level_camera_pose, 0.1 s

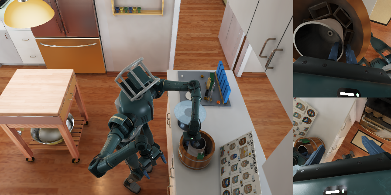R 48 1135 542, 37 91 -21, -74 15 -65, 110. L 294 1362 830, 1 100 0, -100 1 1, 22. Base. Camera 1507, 0 73 68, 100 0 0
R512784385537591479426515435110 L573841458501600500400501501022 B500500500

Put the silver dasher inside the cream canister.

L574836458
